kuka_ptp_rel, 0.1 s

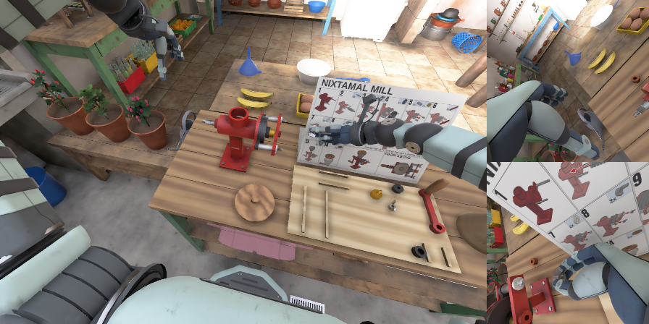R joints 112 42 49 89 9 -24 47, 597 -101 162, 3 99 -16, 56 -15 -82, 9, tips 13 28 104, 20 49 105, 5 50 105, -8 37 47. L joints 149 42 51 84 68 -19 -50, 556 306 346, 0 0 -100, -100 0 0, 81, tips 13 10 103, 18 -89 104, 3 -89 105, -11 -90 102. Torso joints 684. Base. Camera 125 16 606, 56 13 -82, 23 -97 0

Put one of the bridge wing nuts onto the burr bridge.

R: PTP_REL {A1 -2.26, A2 -1.27, A3 1.67, A4 -1.60, A5 -2.37, A6 -0.21, A7 1.00}
R: GRIP(0.0)
